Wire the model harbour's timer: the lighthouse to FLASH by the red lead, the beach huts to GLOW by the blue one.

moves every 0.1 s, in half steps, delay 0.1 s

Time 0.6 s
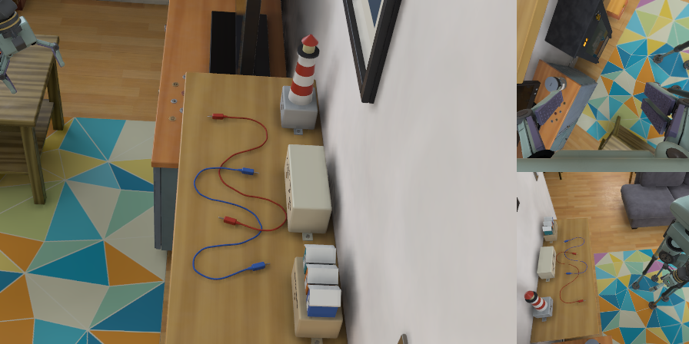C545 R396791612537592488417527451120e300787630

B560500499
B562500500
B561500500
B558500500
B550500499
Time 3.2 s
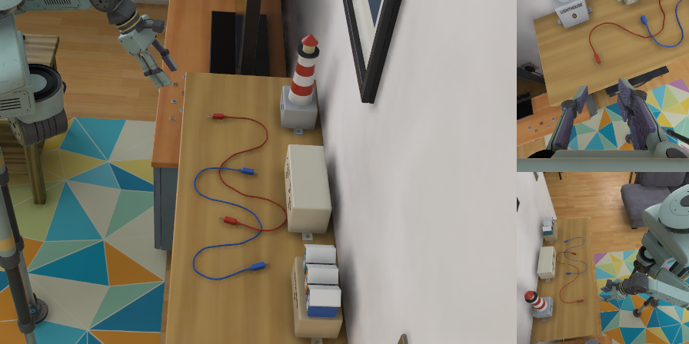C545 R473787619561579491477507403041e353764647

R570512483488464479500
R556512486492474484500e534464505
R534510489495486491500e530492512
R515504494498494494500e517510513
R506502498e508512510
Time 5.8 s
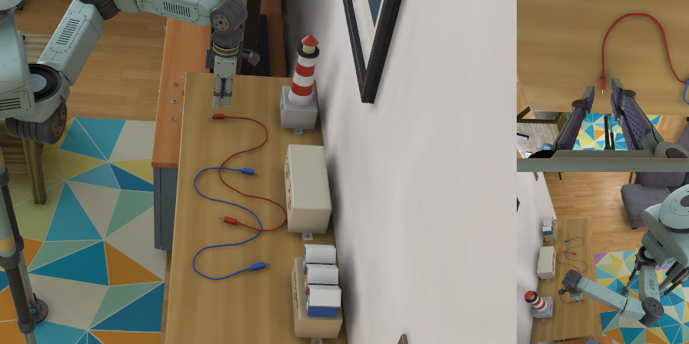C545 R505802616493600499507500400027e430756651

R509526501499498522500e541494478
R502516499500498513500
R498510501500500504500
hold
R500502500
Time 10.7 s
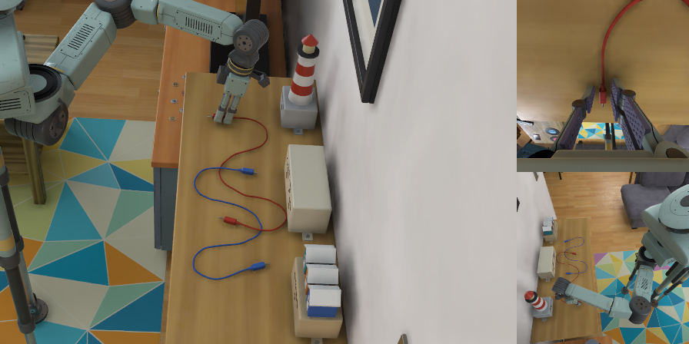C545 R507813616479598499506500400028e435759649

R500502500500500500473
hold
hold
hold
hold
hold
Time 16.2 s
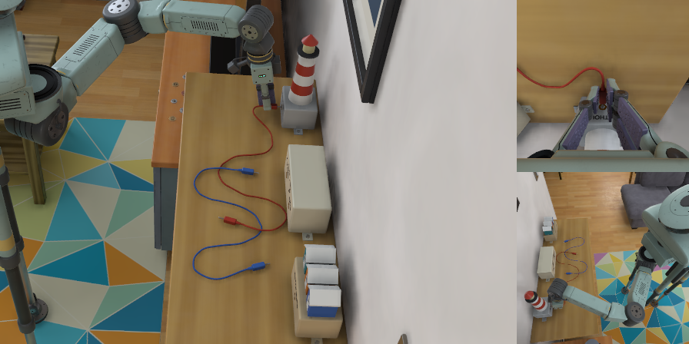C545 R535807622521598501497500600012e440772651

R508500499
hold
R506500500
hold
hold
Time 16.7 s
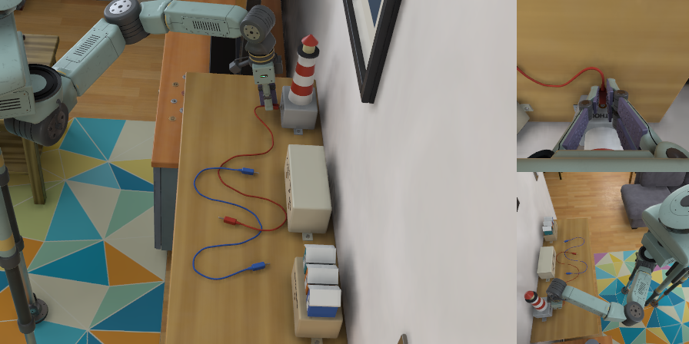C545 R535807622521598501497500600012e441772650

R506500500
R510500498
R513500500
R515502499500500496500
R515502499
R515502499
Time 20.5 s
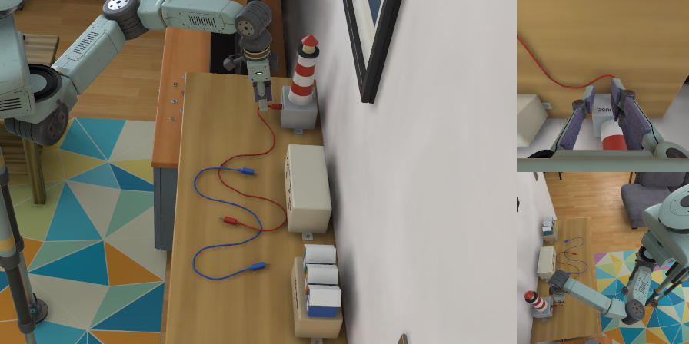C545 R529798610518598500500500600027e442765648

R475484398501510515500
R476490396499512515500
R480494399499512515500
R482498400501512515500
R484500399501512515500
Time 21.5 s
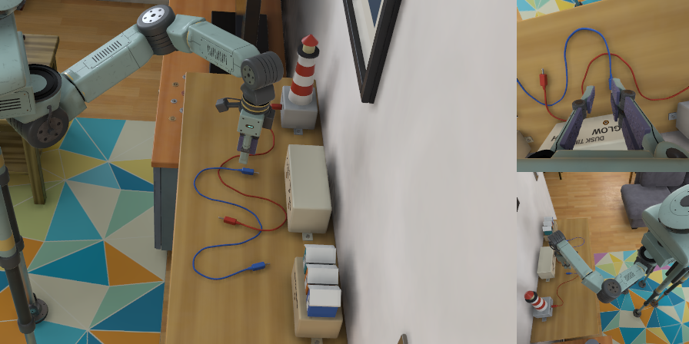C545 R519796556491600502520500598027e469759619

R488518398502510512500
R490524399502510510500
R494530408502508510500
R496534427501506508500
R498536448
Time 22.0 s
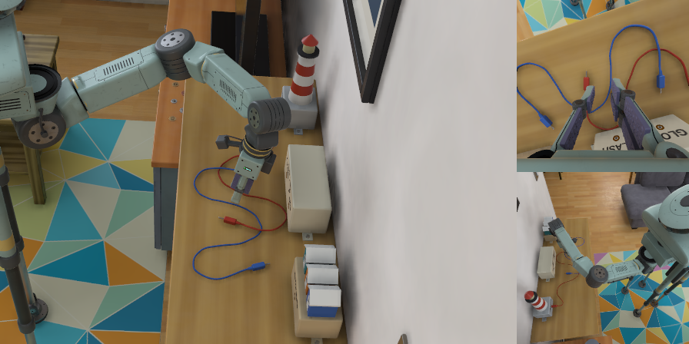C545 R517802530480598506528500596027e480762599

R498526473500502500500
R500514489
hold
R500502500
hold
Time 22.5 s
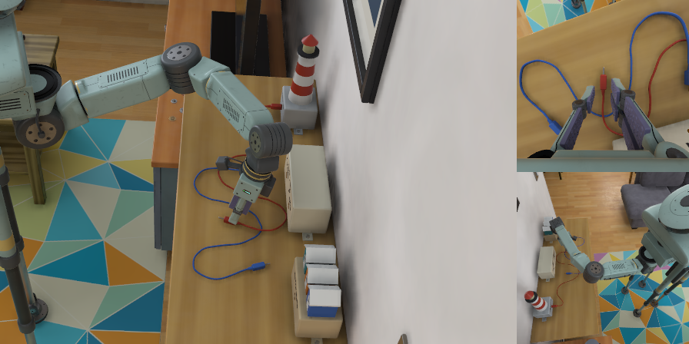C545 R517807525480598506529500596027e482764596

hold
hold
R501504502
R500510500
R498518501
R498522501500502500500
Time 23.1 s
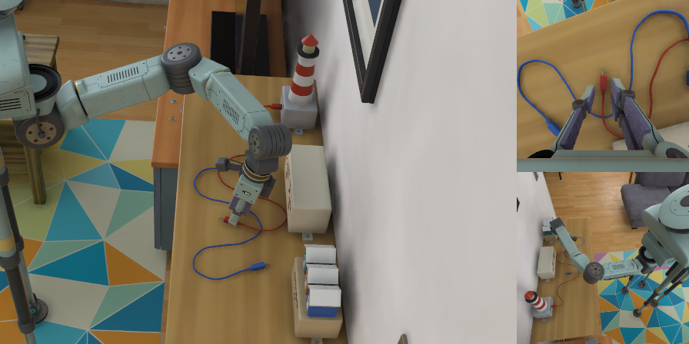C545 R517809525480598506529500596027e482765597

R498522501e498498505
R498520501500502500500e497490503
R498512501e496488501
R500506500e496486500
Re496492501
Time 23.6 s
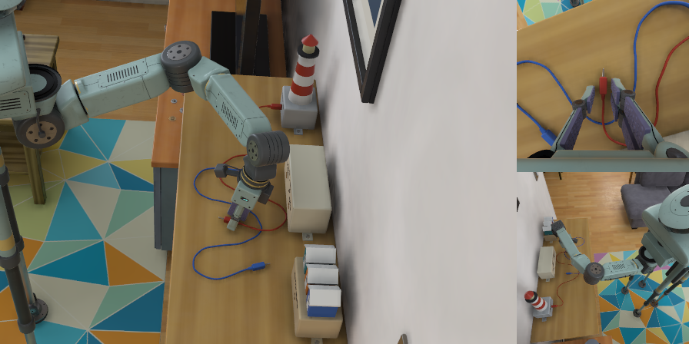C545 R516813525480598506531500595027e481763597

hold
hold
R500502500500500500473
hold
hold
hold
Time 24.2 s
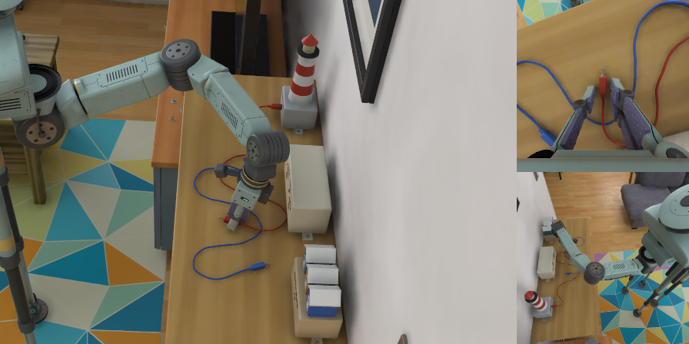C545 R516813525480598506530500595019e481763598

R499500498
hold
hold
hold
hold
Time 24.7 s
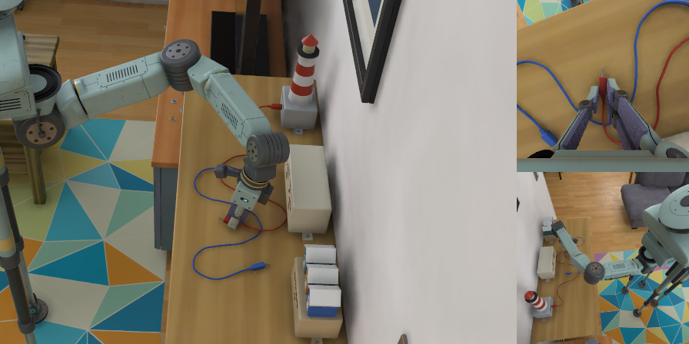C545 R516813525480598506531500595012e481763597

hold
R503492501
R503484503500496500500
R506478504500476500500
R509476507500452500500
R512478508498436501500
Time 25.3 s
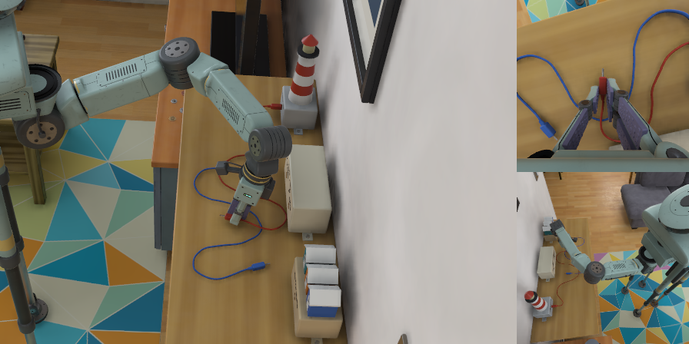C545 R517809526479598503514500599013e480761598

R512482508498426501500e484478525
R512486508500422500500
R512486508500420500500
R509490507500422500500
R510490509500422500500e487502533
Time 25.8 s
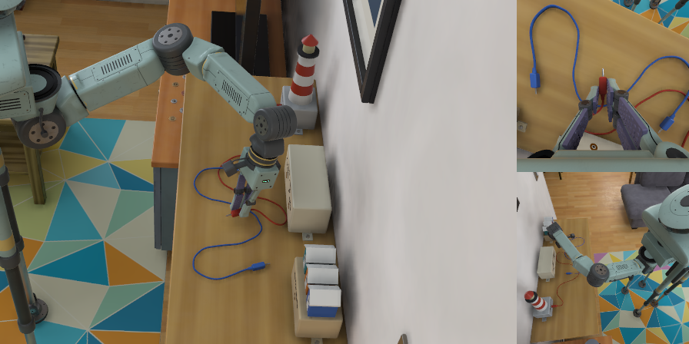C545 R520806528482598488447500585012e475756605

R510492509500424500500e491514533
R512494508498422501500e491514533
R511494507500420500500e488508530
R508492505500420500500e489508528
R509494507500422500500e486498525
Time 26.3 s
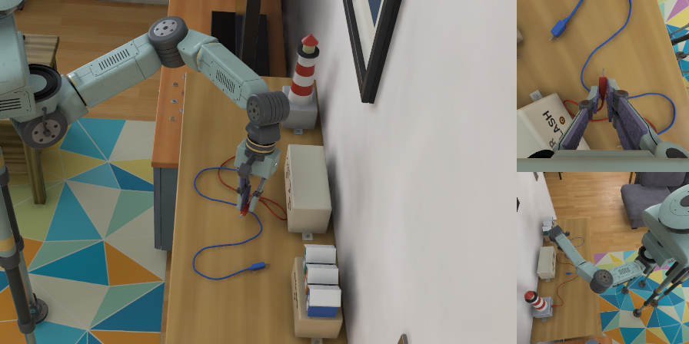C545 R523804530494598480404501529012e472758614

R510494509500422500500e489502521
R509496507500422500500e491500516
R510498505500420500500e496508512
R510498505500420500500e494496507
R511498507500422500500e496496501
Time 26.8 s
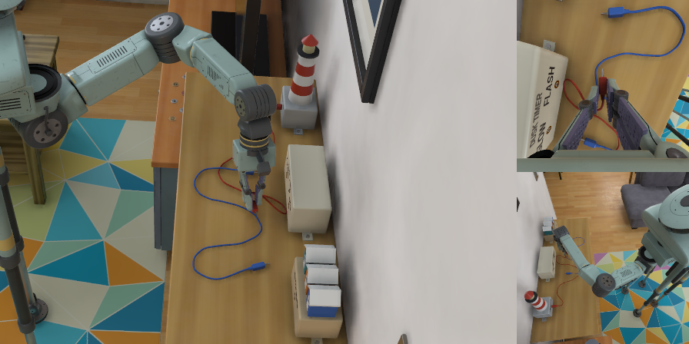C545 R525803532509598481408500460012e470759617

R513498506500420500500e499496498
R513500506500420500500e506504493
R515502505500420500500e508504488
R515504505500422500500e506492483
R515506505500424500500e510498481
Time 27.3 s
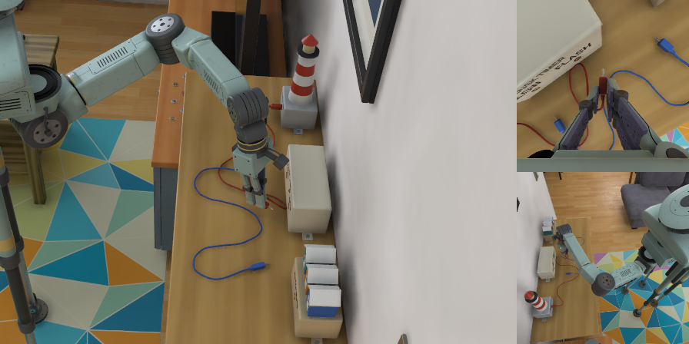C545 R529803533519598491458500409012e471758615

R515508505499430498500e514506480
R514514503500444500500e513506483
R512516504500458500500e509500484
R507512502500476500500
R503508501
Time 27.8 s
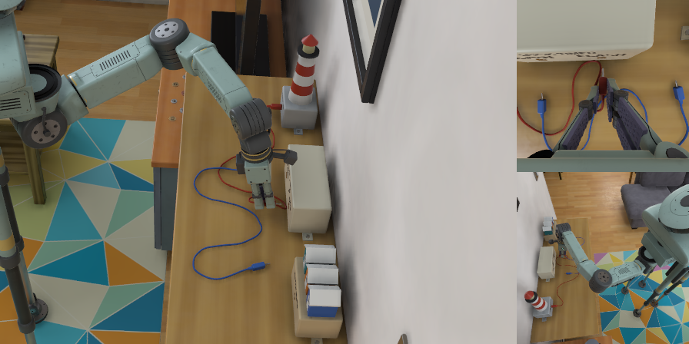C545 R532806534521598501502500400012e474759611

R501506502
hold
R500502500
hold
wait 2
R504500500
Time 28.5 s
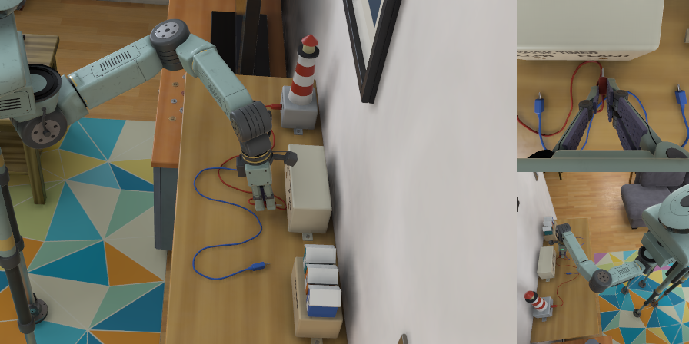C545 R532807534521598501502500400012e474759611

R510500498
R515500499
R515500499
R513500500
R513500500
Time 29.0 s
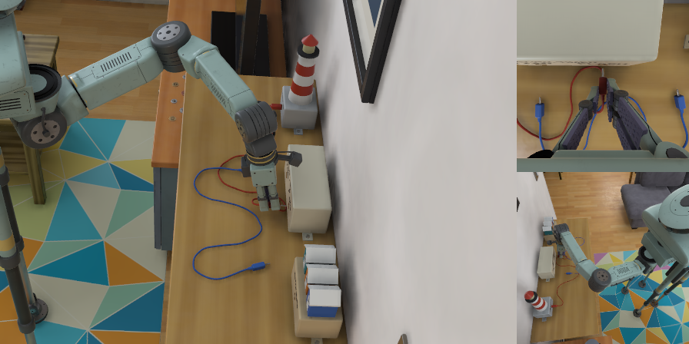C545 R535807534521598501502500400012e475760610

R513500501
R511500502
R509500501499500498500
R509500501
R509500501
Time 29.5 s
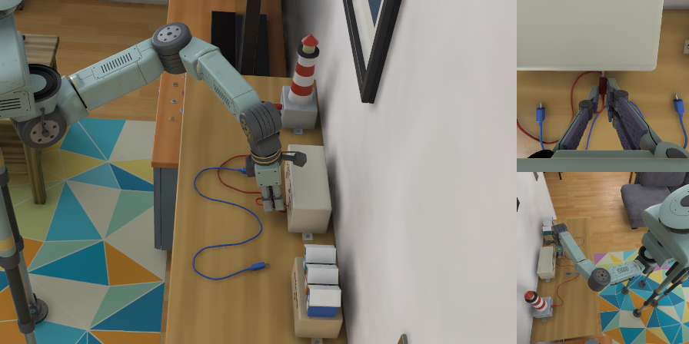C545 R537807534521598501502500400012e475760609

hold
hold
hold
R507500502
R511502502
R513502501500500496500
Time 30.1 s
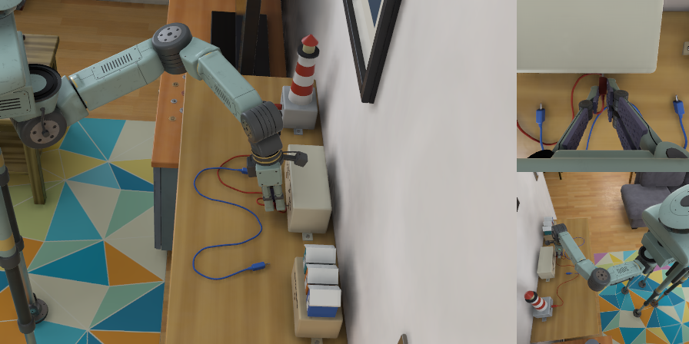C545 R538807534521598501502500400012e476760608

R516502503
R518502502
R518502502
R518502502
R520502503
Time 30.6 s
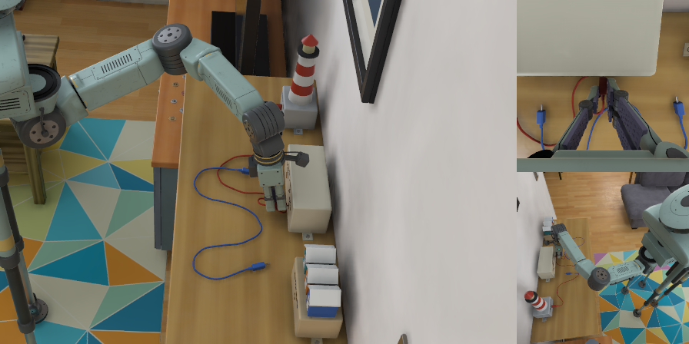C545 R539807534521598501502501400012e476760608

R520502503
hold
R511502502
R507500502499498498500
R503500501
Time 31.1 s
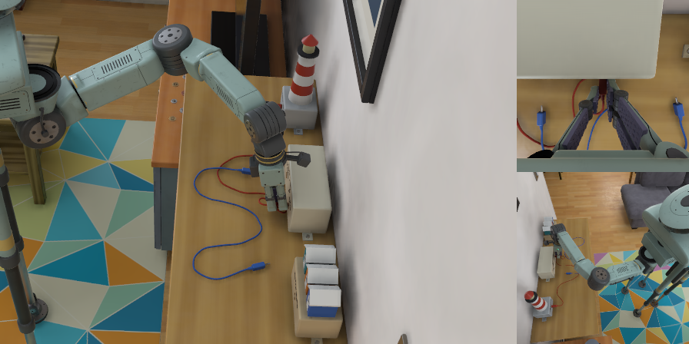C545 R539807534521598501502500400012e476760608

R500500500500500500500
hold
R500500500
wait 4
R498500501
R496500500
hold
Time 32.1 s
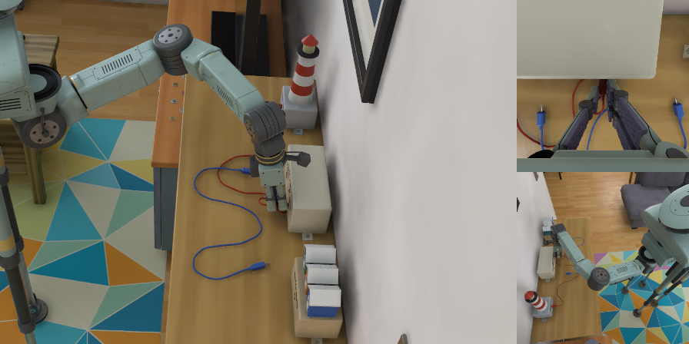C545 R539807534521598501502500400012e476760608

hold
R500500500500500500500
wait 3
R500500500500500500515
hold
hold
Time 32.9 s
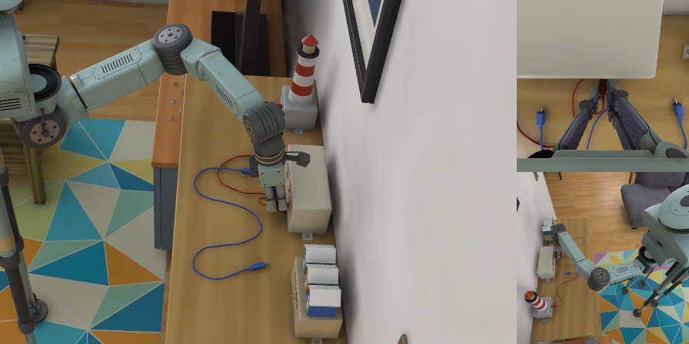C545 R539807534521598501502500400015e476760608

hold
hold
hold
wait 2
R494492500
R484484504
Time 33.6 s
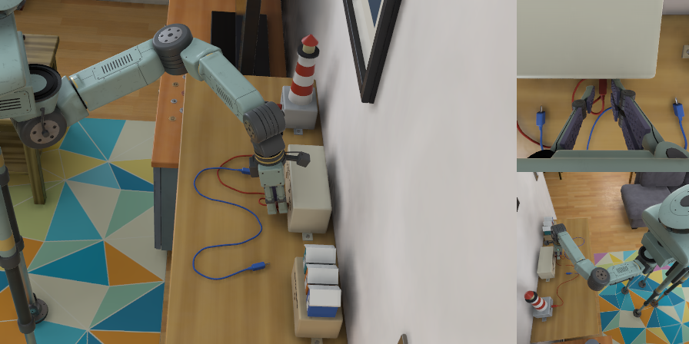C545 R539806534521598501502500400027e476760608

R468468518501502497500
R454460538501504491500
R447464558500506483500e447488581
R447478571499510475500e444522597
R452492573498512471500e438538602
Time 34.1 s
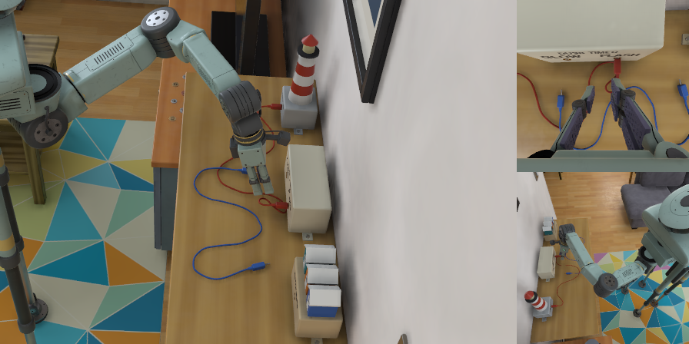C545 R528798545533594500497501400027e466758624

R456502576497512469500e425538602
R460512577498510471500
R467520572498510473500
R476530562499508479500e417532569
R485532546497506486500e434528548
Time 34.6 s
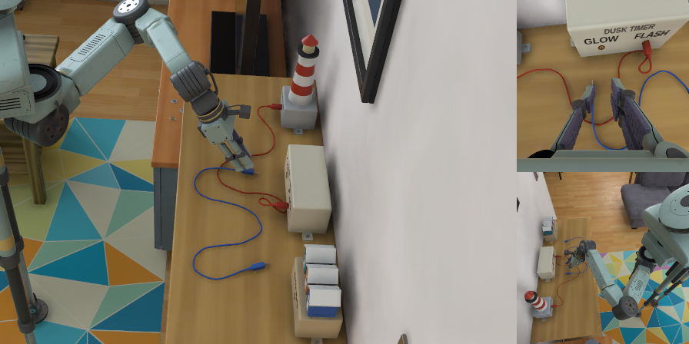C545 R518802564556583493488500401027e444768647

R493526526500504494500
R499516509
hold
R500504500
hold
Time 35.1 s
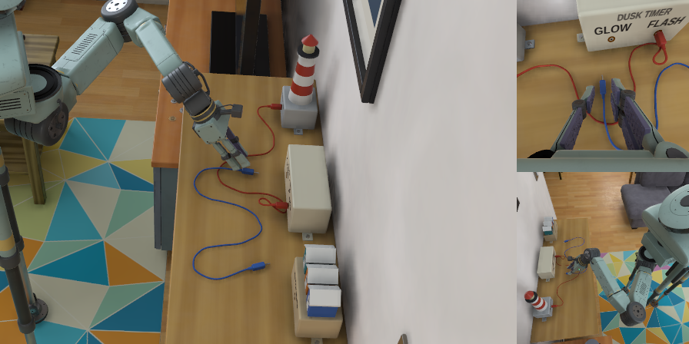C545 R517806567558581492486500401027e439771651

hold
hold
R502504499
R504508499500498500500
R506516498499496498500
R508522499499494498500
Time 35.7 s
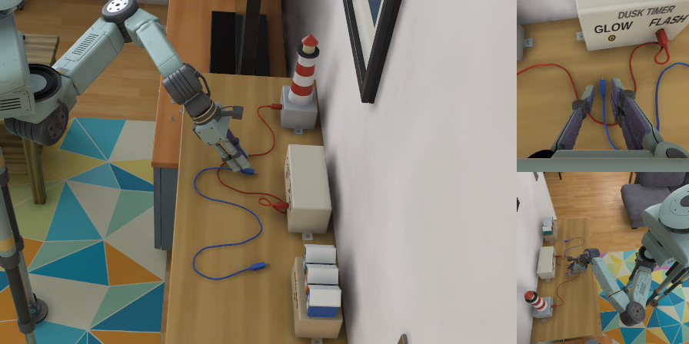C545 R518808567559581493488500401027e440771651

R506524498500494500500
R504520499500494500500
R502512499
R500506500
R500502500
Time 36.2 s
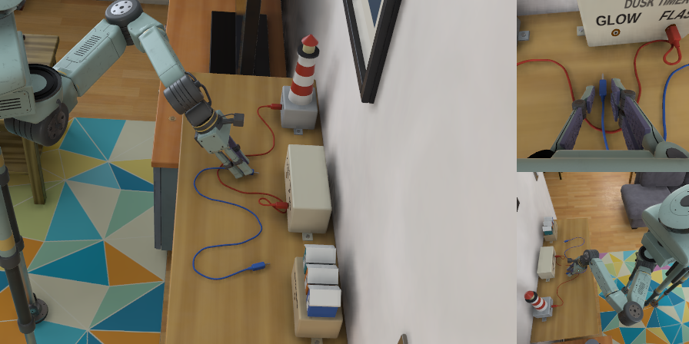C545 R519812567559581495491500400027e442772650

hold
hold
R500502500500500500473
hold
hold
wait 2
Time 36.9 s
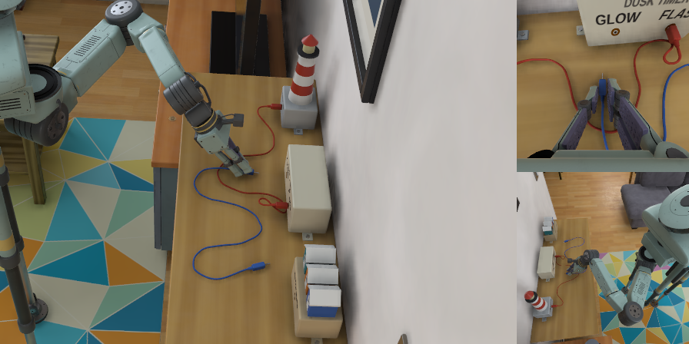C545 R519812567559581495491500400013e442772650

hold
hold
hold
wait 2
R502494499
R503484497500498500500
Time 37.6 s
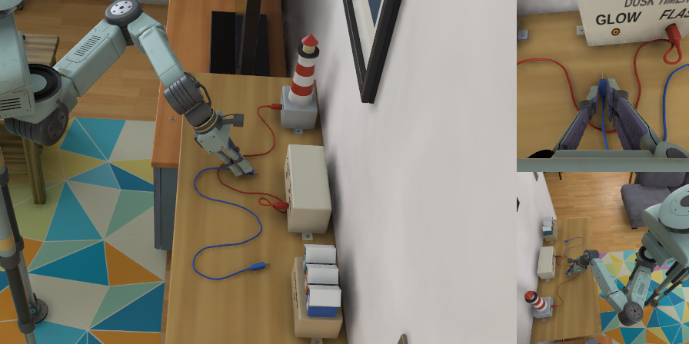C545 R519812567559581495491500400012e442772650

R511466490500496500500
R521454482500492500500
R536458470500488500500
R544474463500488500500
R544496469500490500500
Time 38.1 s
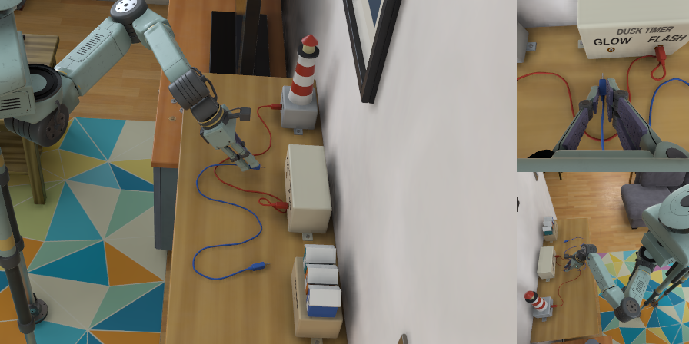C545 R525803562559581499498500400012e451765642

R532514484499494498500
R519514493
R508508497
R502504499500500500500
hold
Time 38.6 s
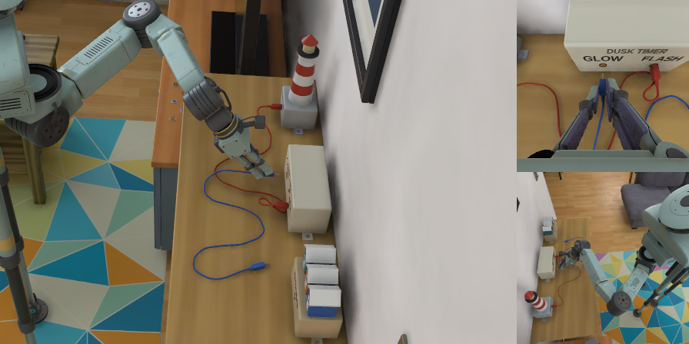C545 R531805559559580501502500400012e455765639

hold
hold
R506500500
R511500500500502500500
R513500500
R511500500
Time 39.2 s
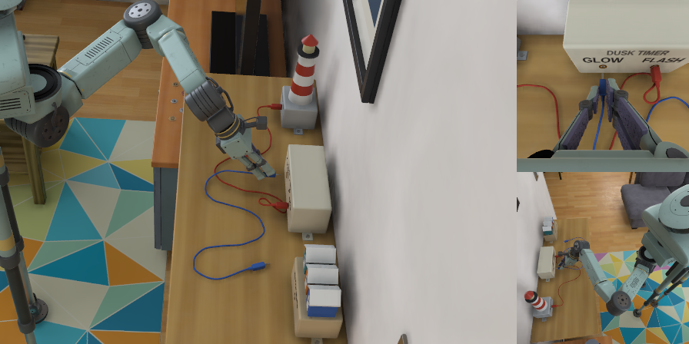C545 R532805559559581501501500400012e455765639

R513500500
R513500500
R513500500
R511500502
R509500501499500498500
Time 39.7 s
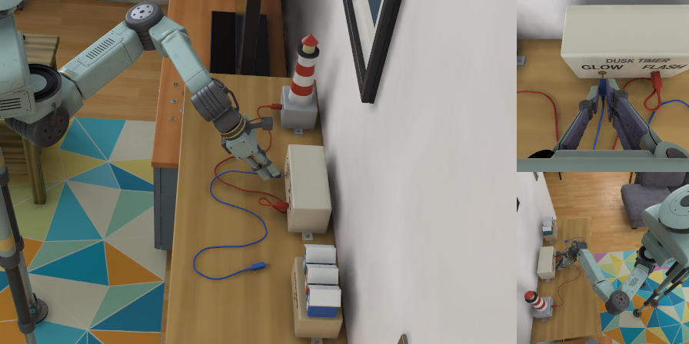C545 R535805559559581501501500400012e456766638

R509500501
hold
hold
hold
R507502502
R511502500
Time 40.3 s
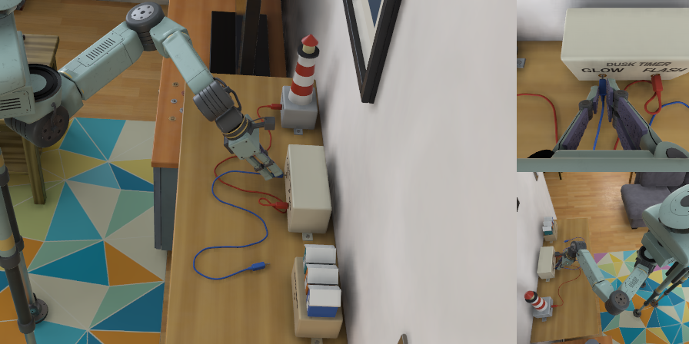C545 R536805559559581500501500400012e457766637

R513502501
R513502501501500497500
R516502503
R516502503
R518502502499498496500
